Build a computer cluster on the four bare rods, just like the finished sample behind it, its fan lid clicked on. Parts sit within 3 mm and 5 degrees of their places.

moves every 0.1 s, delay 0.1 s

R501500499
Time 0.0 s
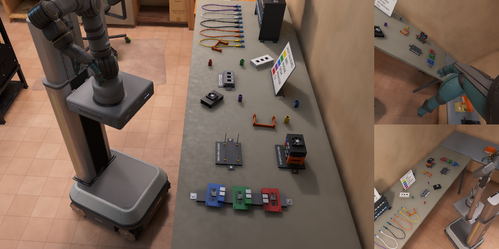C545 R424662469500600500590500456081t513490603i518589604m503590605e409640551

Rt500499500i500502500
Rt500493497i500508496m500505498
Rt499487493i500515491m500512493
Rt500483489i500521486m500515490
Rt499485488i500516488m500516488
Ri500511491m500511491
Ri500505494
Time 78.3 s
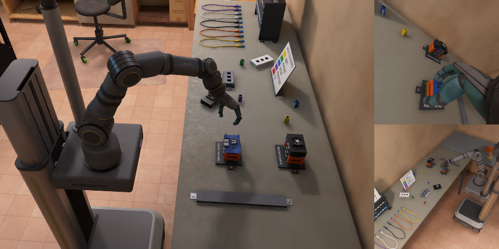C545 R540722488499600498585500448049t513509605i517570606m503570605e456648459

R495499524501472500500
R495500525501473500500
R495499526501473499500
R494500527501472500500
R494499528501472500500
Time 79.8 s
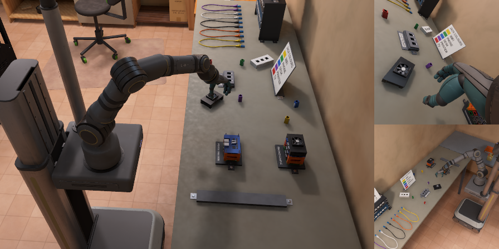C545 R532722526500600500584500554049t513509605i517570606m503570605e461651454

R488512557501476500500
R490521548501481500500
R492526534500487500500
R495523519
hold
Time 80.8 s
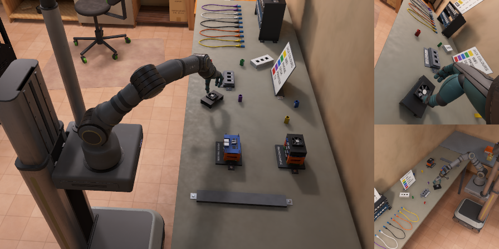C545 R528731543500600500567500574049t513509605i517570606m503570605e471660460

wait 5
R501499498
hold
hold
hold
hold
R500507499499501500500
R500514499
R499521499
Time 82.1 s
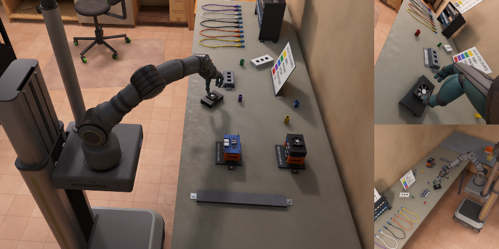C545 R529731543500600500567500574049t513509605i517570606m503570605e472660459

R500523499
R500522498
R500518498
hold
hold
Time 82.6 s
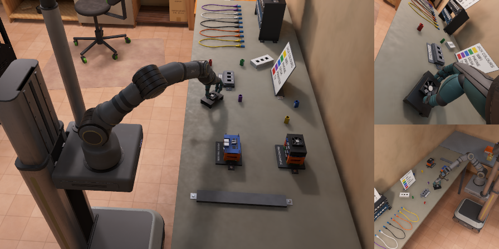C545 R529739543500600500568500573049t513509605i517570606m503570605e473661462

R500502499
hold
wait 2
Rt500504500i500498500m500497500
Rt500506500i500496500m500495500
Ri500496500
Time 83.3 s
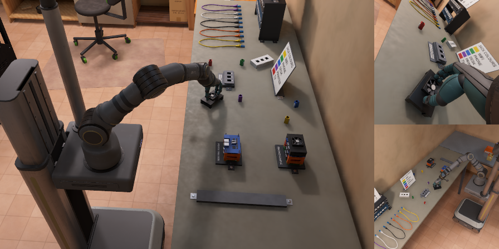C545 R528740543500600500568500573048t513509605i517570606m503570605e473662462

Rt500504500i500495500m500495500
Rt500504500i500495500m500495500
Rt500501500i500495500m500495500
Rt500499500i500497500m500501500
Rt500505499m500499499
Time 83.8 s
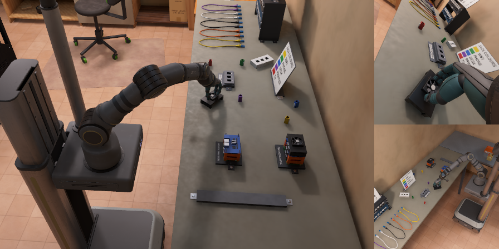C545 R529740543500600500568500573038t513513605i517563606m503563606e473661462

Rt501510498i500496499m500498499
Rt501513498i500494499m500496499
Rt501511499
Ri500493499
Rt500510498m501496499
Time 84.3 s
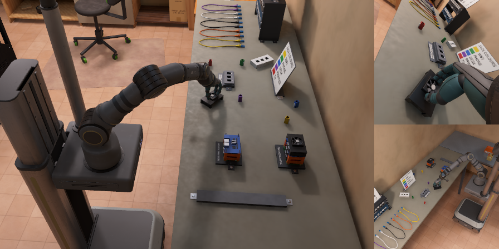C545 R528740543500600500568500573036t513515605i517563606m503564605e473661462

hold
hold
R500489499
R500480499500502500500
R500471499500508500500
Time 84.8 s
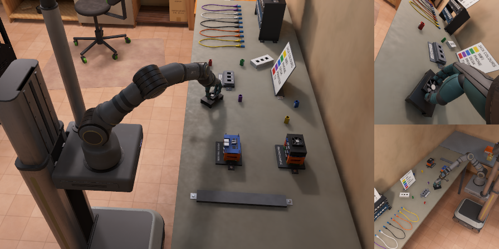C545 R529739543500600500568500573036t513515604i518563606m504564605e473661462

R500467497500515500500e483484505
R500465496500521499500e478480508
R501465492500525499500e476480509
R502466487500527499500
R503467484500527500500
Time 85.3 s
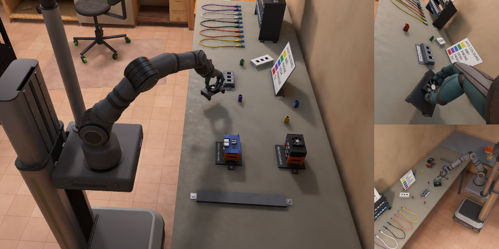C545 R529728542500600499582500557036t513515604i518563606m504564605e467656463

R504470479500528500500
R505473475500528500500
R505477471500528500500
R506480469500528499500
R506485467500527499500t501511499
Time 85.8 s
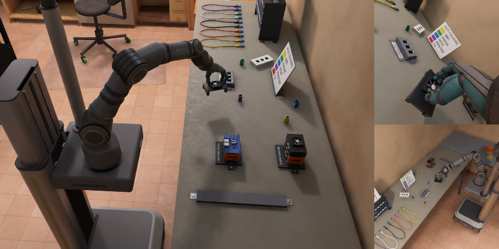C545 R530717534500600500597500525036t513515604i518563606m504564605e458650465

R507488465500528499500
R507492464500527500500
R507494463500528500500
R507496463500528500500
R507497464500528500500
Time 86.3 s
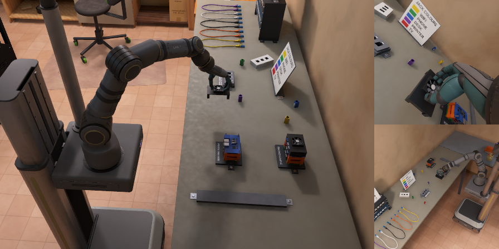C545 R533714521500600500599500489036t513515605i518563606m504564605e454647465

R507498464500528500500
R507499463500527500500
R507499463500527500500
R507499463500528500500
R507499463500528500500
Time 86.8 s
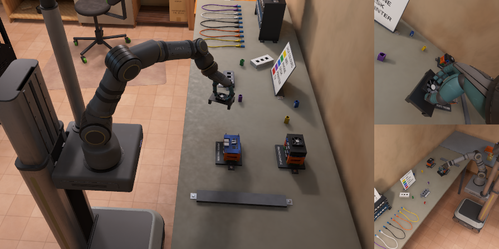C545 R535713507500600500589500455036t513515605i518563606m504564605e453647465

R507500463500528500500
R507500463499528500500
R507500463499528500500
R507500463499528500500
R507499464500527500500
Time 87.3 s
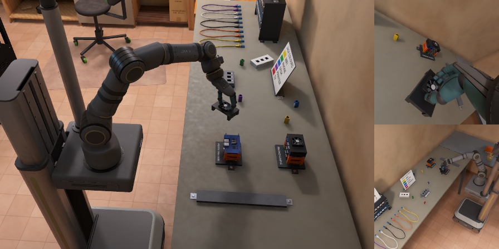C545 R538713494500600499567499426036t513515605i518563606m504564605e456649466

R507500463500527500500t502511498m499496499
R507501464500527500500
R507501463500528500500e516510495
R507502463500528500500
R507503463500528500500
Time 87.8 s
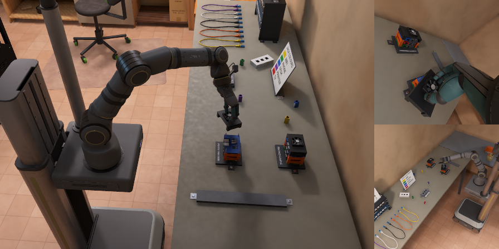C545 R540713481500600499537499407036t514515605i517563606m503563605e461651465

R507504464500527500500
R506506467500526500500
R506508470499524500500
R504512478499519500500t500510498
R503515486499513500500
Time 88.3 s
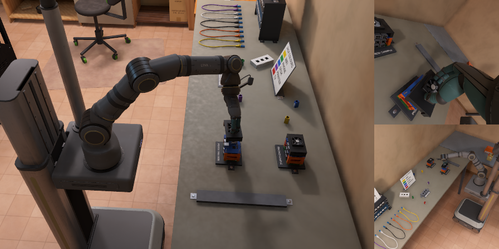C545 R543716467500600499501499400036t514515605i517563606m503563605e468657463

R501512492500508500500
hold
R500503498
hold
hold
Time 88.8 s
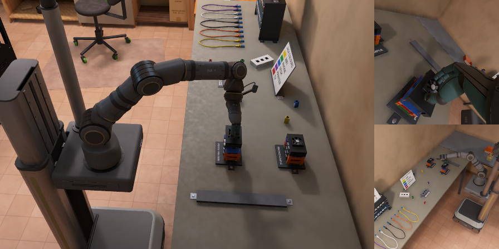C545 R543719465500600499494499400036t514515604i517563606m503563605e470659463

Rt499510499
hold
hold
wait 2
R500500499500499500500
R500501499500498500500
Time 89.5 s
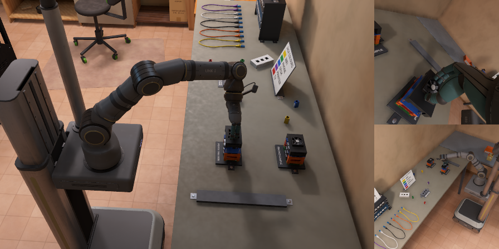C545 R543719465500600499494499400036t513515605i517563606m503563605e470659463

R500502499
R500504499500498500500
R500506499
R500507499
R500508499
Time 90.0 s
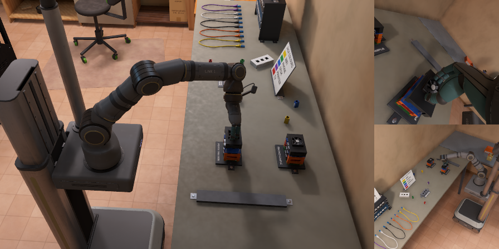C545 R543721465500600499496499400036t513515605i517563606m503563605e470659463

R500508499
R500508499
R500507499
R500507500
R500507500
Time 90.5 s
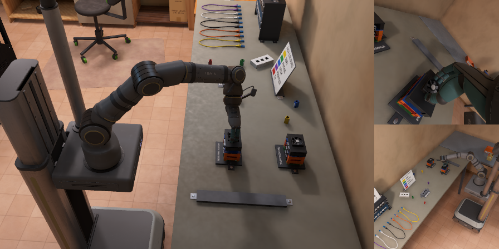C545 R543724465500600499496499400036t513515605i517563606m503563605e471659463

R500506500
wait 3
R500502499
R500505499
R500508499
R500510500
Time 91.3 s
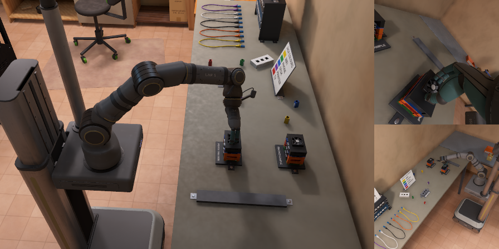C545 R543725465500600499496499400036t513515605i517563606m503563605e471659463

R500512500
R500512500
R500513500
R500514500
hold
